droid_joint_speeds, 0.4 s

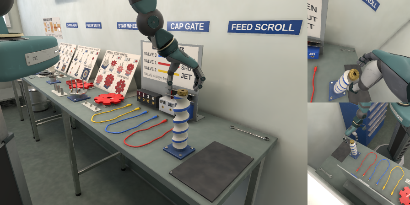R joints -10 35 126 -18 16, 550 111 1076, 1 17 -99, 100 -5 0, 70, tips 15 4 124, 24 89 125, 6 89 125. Torso joints 857. Camera 390 -533 1268, 9 93 -36, 100 -9 1

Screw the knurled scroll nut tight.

[0.01, -0.61, 0.33, 0.27, 0.01, 0.26, 0.000, 0.000, 0.000, 0.000, 0.000, 0.000, 0.000, 0.000, 0.000, 0.000]
